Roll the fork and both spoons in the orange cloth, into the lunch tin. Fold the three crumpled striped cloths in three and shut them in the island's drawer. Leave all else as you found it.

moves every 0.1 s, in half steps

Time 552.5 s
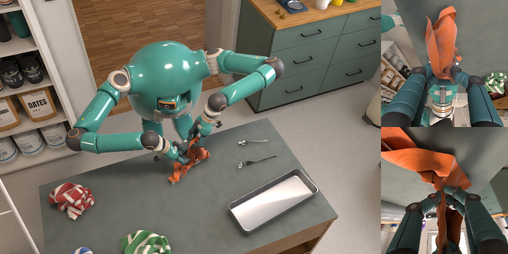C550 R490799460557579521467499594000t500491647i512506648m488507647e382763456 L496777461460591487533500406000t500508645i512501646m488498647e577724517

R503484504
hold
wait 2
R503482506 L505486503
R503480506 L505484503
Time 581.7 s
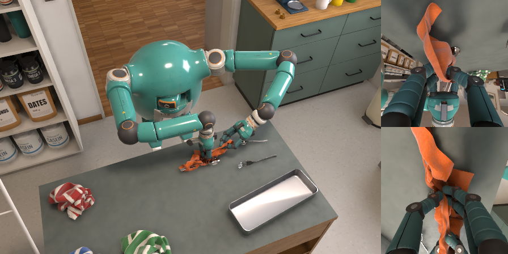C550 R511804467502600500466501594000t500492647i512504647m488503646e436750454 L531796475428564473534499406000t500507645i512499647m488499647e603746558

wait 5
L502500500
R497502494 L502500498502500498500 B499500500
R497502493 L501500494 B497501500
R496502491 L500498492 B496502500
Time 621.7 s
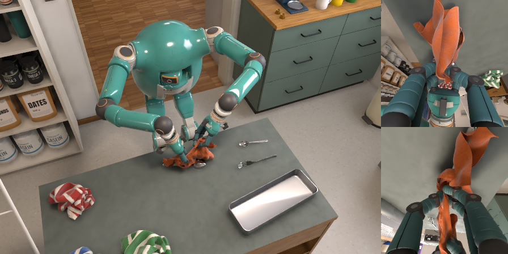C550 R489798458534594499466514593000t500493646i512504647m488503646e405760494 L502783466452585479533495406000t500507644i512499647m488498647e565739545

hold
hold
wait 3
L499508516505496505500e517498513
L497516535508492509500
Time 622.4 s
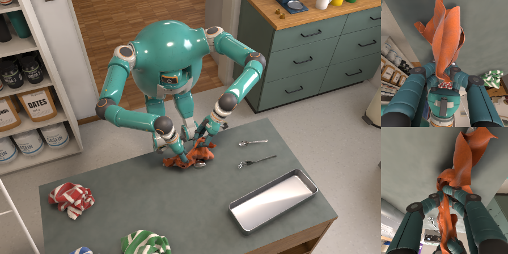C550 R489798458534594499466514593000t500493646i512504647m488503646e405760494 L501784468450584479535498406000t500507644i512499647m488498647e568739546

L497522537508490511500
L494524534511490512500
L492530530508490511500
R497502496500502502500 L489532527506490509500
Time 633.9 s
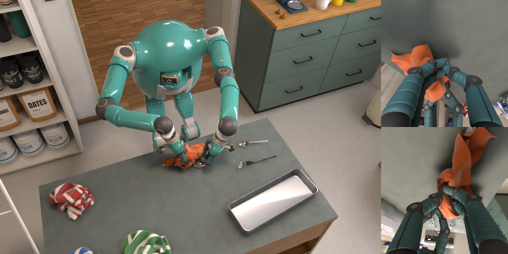C550 R489798458534594498467514593000t500494646i512505647m488503646e405760494 L510801457465594500496498400000t500505645i512496646m488496647e531750532

L498500502
R500500502 L499500504 B501499500
R501500506 L503502506t500495499i500504499m500507499 B502499500
R501500506 L501502506t500490496i500507497m500510497 B503498500
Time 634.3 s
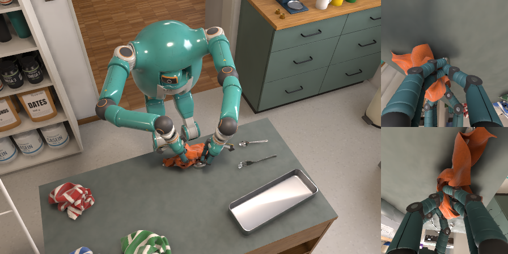C550 R489798458534594498467514593000t500494646i512505647m488503646e405760494 L510801458465594500496498400000t500505645i512496646m488496647e536749532

R502500508 L502502510t500486493i500511495m500514495 B504498500
R500500512 L502500512t500486493 B506497500
R503500514 L503500514 B507497500
R503500516 L501500516t500502500i500499500m500497499 B507496500
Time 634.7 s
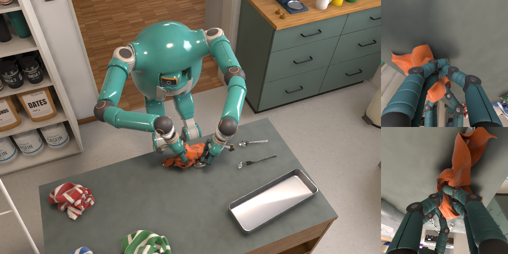C550 R489798458534594498467514593000t500494646i512505647m488503646e403761491 L510801457465594500496498400000t500503645i512497646m488499647e543748531

R504500520 L501500518i500498501m500497500 B508495501
R502498520 L502500522t500502500 B509495501
R502500520 L502500522t500493497i500505498m500507498 B510495500
R504500522 L507502523502502502500t500488495i500509496m500512496 B510494500
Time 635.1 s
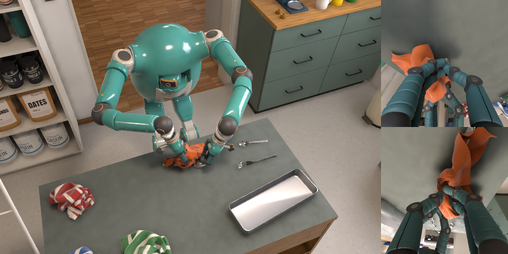C550 R489798458534594498467514593000t500494646i512505647m488503646e402761487 L509801458466594499496498400000t500505645i512496647m488497647e551747530

R505500526 L505500524t500485493i500511495m500514494 B511494500
R501500528 L503500526t500487494 B512493501
R503500528 L503500528 B512493501
R505500527 L506502529t500503501i500498501m500498500e534488518 B513493500
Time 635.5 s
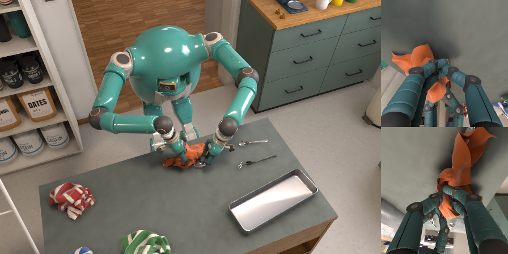C550 R489798458534594498467514593000t500494646i512505647m488503646e399761481 L510801458465594500496499400000t500503645i512498646m488499647e557746527

R504500530 L504500530m500497500 B514493500
R504500530 L504498532t500497498i500502499m500504498 B514492500
R504500530 L506500531t500491496i500507497m500509497 B514492501
R504500532 L504500532t500486494i500511495m500513495 B514492501
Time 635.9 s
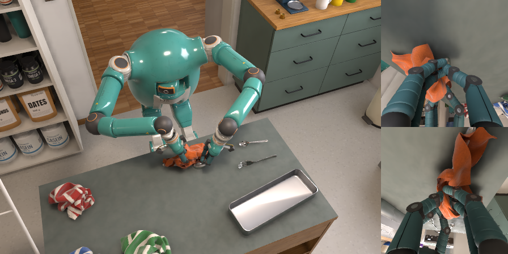C550 R489798458534594498467514593000t500494646i512505647m488503646e397762475 L509801458465594500496498400000t500504645i512497646m488498647e563744525

R506500533 L504500532t500486494 B515492501
R506500533 L505500534 B515491500
R504500532 L506500533 B515491500
R505500534500502500500 L504500532 B515492500
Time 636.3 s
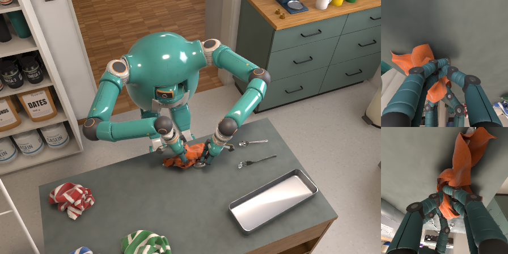C550 R488799457534594498467514593000t500494646i512505647m488503646e396762467 L509801457465594500496498400000t500502645i512498646m488498647e568743522

R505500534e502492500 L504500532 B514492501
R506500533 L506500533 B514492501
R504498530 L504500532 B514492500
R504500530 L504500530 B514492500
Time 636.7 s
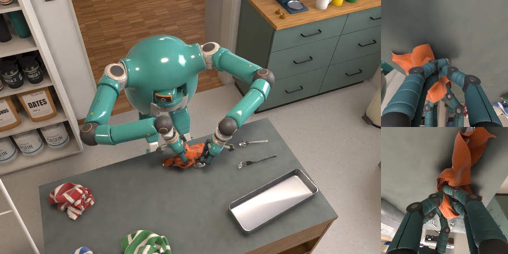C550 R488798458534594498467514594000t500494646i512505647m488503646e395761460 L509801458465594500496498400000t500502645i512498646m488498647e571742519

R504500530 L505500527 B513493500
R503500528 L505500527 B513493501
R505500527 L504500530 B512493501
R505500526 L503500526 B512493501
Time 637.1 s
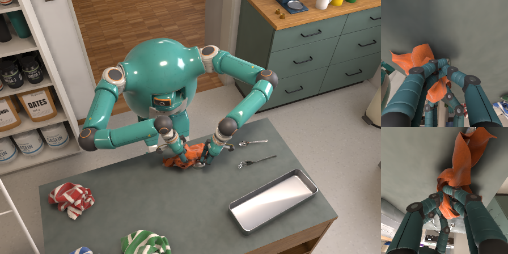C550 R489798458534594498467514593000t500494646i512505647m488503646e396762453 L509801457465594500496498400000t500502645i512498646m488498647e574741517

R503500524 L503500524 B511494500
R503498524 L505500524 B510494500
R504500522 L504500522 B510495500
R502500520 L502500520 B509495500
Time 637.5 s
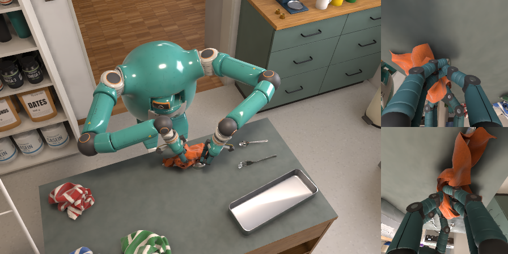C550 R488798457534594498467514593000t500494646i512505647m488503646e396762448 L509801457465594499496498400000t500502645i512498646m488498647e576740516

R503500516 L501500516 B508496500
R503500514 L503500516 B507496500
R503498514 L503500514 B506497500
R502500512 L502500512 B505497501
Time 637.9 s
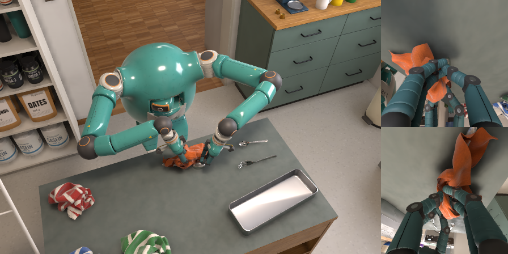C550 R488798457534594498467514593000t500494646i512505647m488503646e397762444 L509801457465594500496498400000t500502645i512498646m488498647e578740514

R502500510 L502500508500502500500 B504498501
R499500506 L501500506 B503498500
R501498504
L498498502
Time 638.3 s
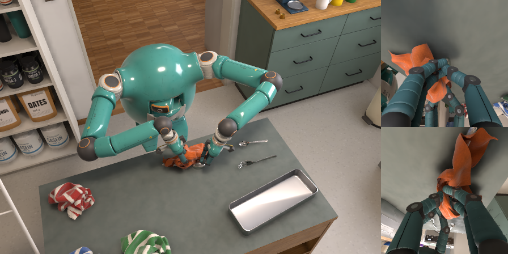C550 R488798457534594498467514593000t500494646i512505647m488503646e397762443 L509801457465594500496498400000t500502645i512498646m488498647e578740514

hold
R500500500 L500500502
hold
hold
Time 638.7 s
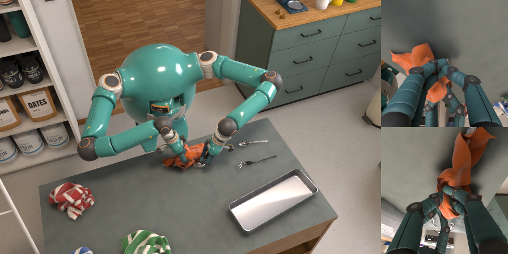C550 R488798457534594498467514593000t500494646i512505647m488503646e397762443 L509801457465594500496498400000t500502645i512498646m488498647e578740514

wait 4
Lt500489494i500509496m500511495
L500502500502500500500t500498497i500501498m500502497
Lt500511500i500489500m500489499
Lt500518500i500483500m500483499
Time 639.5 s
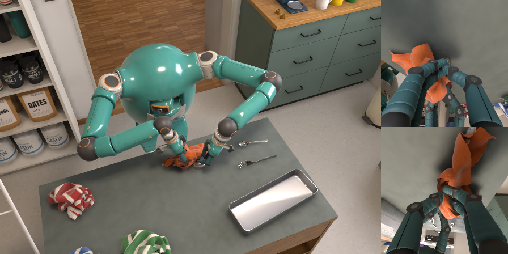C550 R488798457534594498467514593000t500494646i512505647m488503646e397762443 L509801457465594501496499400000t500504644i512496646m488497646e578740513

L502502500502500500500t500517501m500483500
Lm500489501
hold
hold
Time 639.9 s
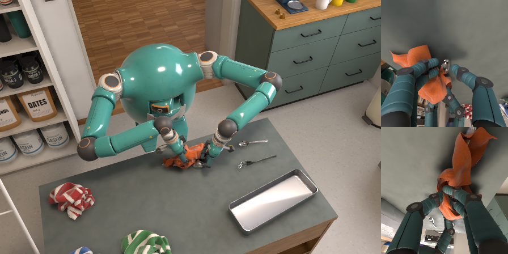C550 R488798457534594498467514593000t500494646i512505647m488503646e397762443 L509801457465594501496500400024t500521645i512480646m488481647e578740513

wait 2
L498504500
L496508501
L496512501
L496512499
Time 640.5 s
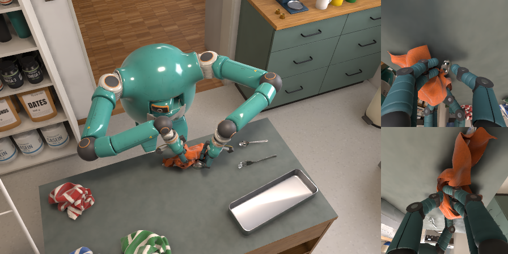C550 R488798457534594498467514593000t500494646i512505647m488503646e397762443 L509803457465594501496500400024t500521645i512480646m488481647e577741513

L496510499
L496510501
L496512501
L496512499
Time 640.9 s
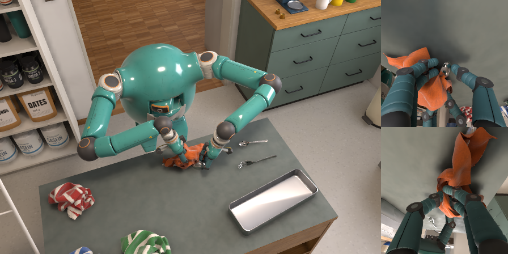C550 R488798457534594498467514593000t500494646i512505647m488503646e397762443 L508805457465594501496500400024t500521645i512480646m488481647e577742512

L496510499
hold
hold
L500500502500500498500
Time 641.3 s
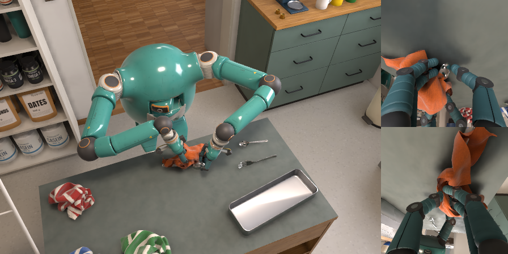C550 R488798457534594498467514593000t500494646i512505647m488503646e397762443 L507806457465594501496500400024t500521645i512480646m488480647e577743512

hold
hold
hold
L494498499
L487498498
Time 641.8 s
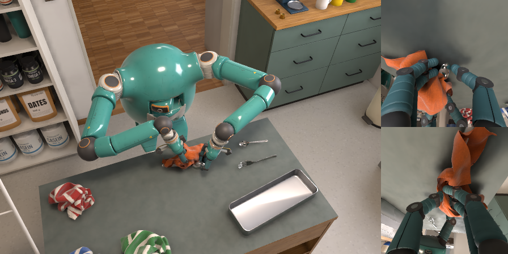C550 R488798457534594498467514593000t500494646i512505647m488503646e397762443 L507806457466594501496500400024t500521645i512480646m488480647e577742511

L483500497
L483500497500500502500
hold
L498500500
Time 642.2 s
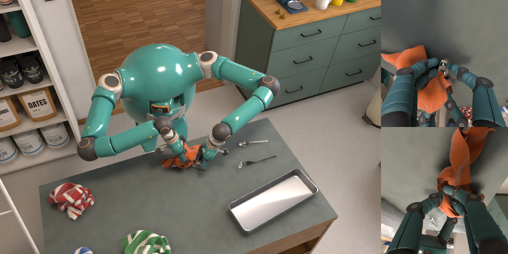C550 R488798457534594498467514593000t500494646i512505647m488503646e397762443 L504806457466594502496500400024t500521645i512480646m488480647e575743510

hold
hold
Lt500496500i500504500m500505500
hold
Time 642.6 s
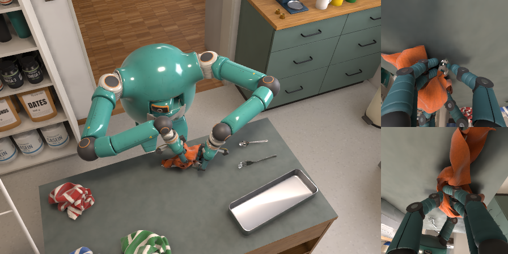C550 R488798457534594498467514593000t500494646i512505647m488503646e397762443 L504806457465594502496500400023t500521645i512481646m488481647e575743510

Lt500501500i500505500m500506500
Lt500502500i500505500m500506499
Li500505500m500506499
Li500505500m500506500
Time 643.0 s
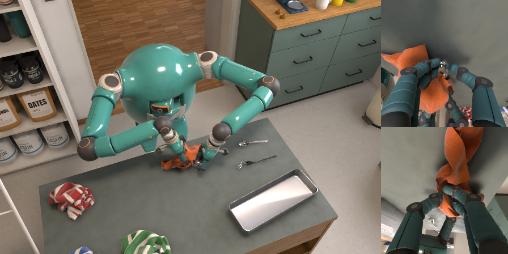C550 R488798457534594498467514593000t500494646i512505647m488503646e397762443 L504806457465594502496500400017t500521645i512487647m488488647e575743510

Li500505500m500505500
Li500505500m500505500
Li500505500m500506500
Li500505500m500505500
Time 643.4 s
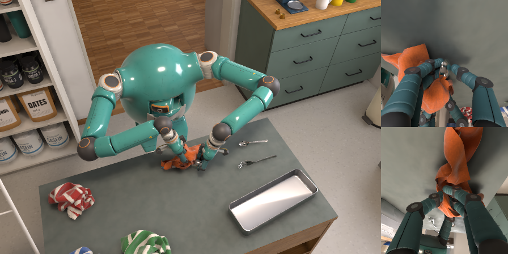C550 R488798457534594498467514593000t500494646i512505647m488503646e397762443 L504806457465594502496500400012t500521645i512492647m488493647e575743510

Li500505500m500506500
Li500505500m500505500
Lt500499500i500501500m500501499
Lt500494498i500504498m500504497
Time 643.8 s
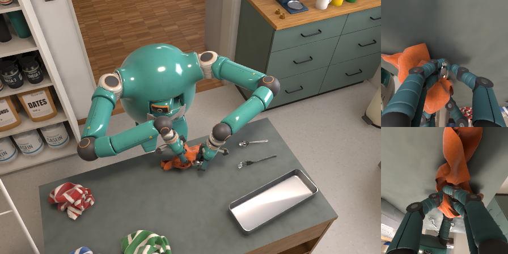C550 R488798457534594498467514593000t500494646i512505647m488503646e397762443 L504806457465594502496500400007t500521645i512497647m488498647e575743510

Lt500488496i500507496m500508496
Lt500486495i500509495m500510495
Lm500508496
hold
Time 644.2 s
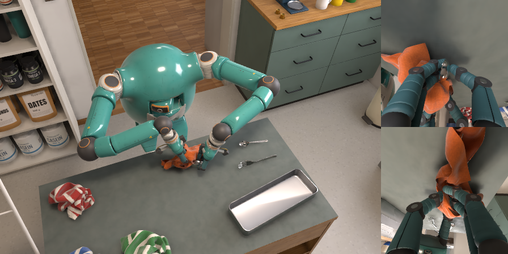C550 R488798457534594498467514593000t500494646i512505647m488503646e397762443 L504806457465594501496500400001t500518645i512498645m488500645e575743510

hold
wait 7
R498500500 L502500500
R494500499 L506500501
R489500498 L511500502
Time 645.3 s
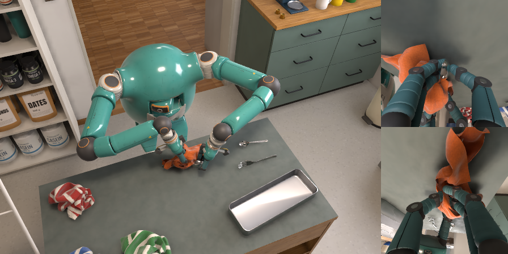C550 R487798457534594498467514593000t500494646i512505647m488503646e396762443 L505806457465594501496500400001t500518645i512499645m488500645e576743510

R487500498 L511498502
R489500498 L510498500
R489500498 L510500500
R487498496 L511502502
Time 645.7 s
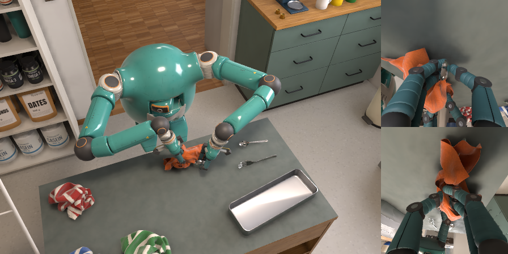C550 R485799457534594498467514593000t500494646i512505647m488503646e394762443 L506806457465594501496500400001t500518645i512499645m488500645e577743511

R485498497 L513502504
R500500500 L500500500500500500500
hold
hold
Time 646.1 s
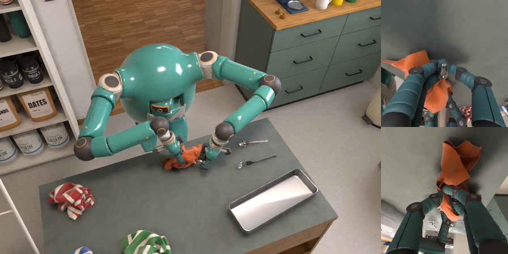C550 R485799457534594498467514593000t500494646i512505647m488503646e394762443 L506806457465594501495500400001t500518645i512499645m488500645e577743511

hold
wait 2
R500498500 L500502500
L500502500502500498500t500481492i500514493m500514493
Lt500471484i500521487m500522487
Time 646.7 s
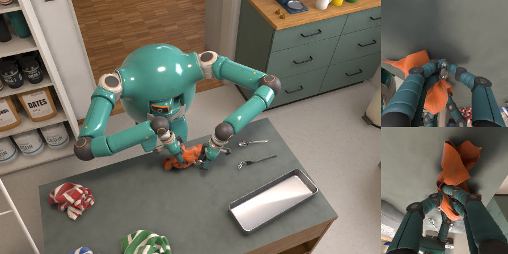C550 R485799457534594498467514593000t500494646i512505647m488503646e394762443 L506806457466594502496500400000t500517645i512499645m488500645e576743511

L502500500500500500500t500469483i500523486m500523486
hold
Lt500470483
hold
hold
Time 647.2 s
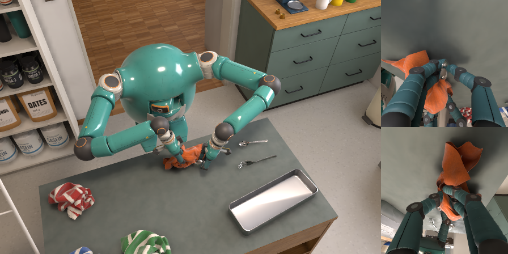C550 R485799457534594498467514593000t500494646i512505647m488503646e394762443 L506806457466594502496500400000t500516644i512500645m488500645e577743511

R498486502502500498500 L502488502
R497476505503500495500 L502474502500498502500
R497470507505500495500 L502468500501498504500
R498470509505500495500 L502468500499498504500
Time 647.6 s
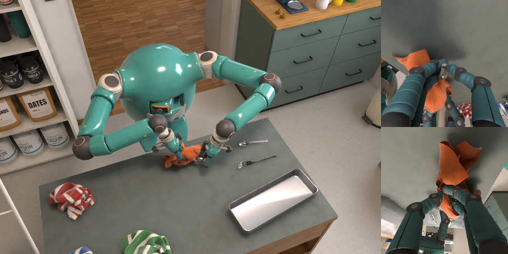C550 R485794458537593501467512594000t500494646i512505647m488503646e393761443 L507801457464593502497500400000t500516644i512500645m488500645e577741512

R497470507505498495500 L504466499
R497472507505498495500 L504466499501500504500
R497472507505500495500 L504468497501498504500
R497470507505500495500 L504468497501498504500
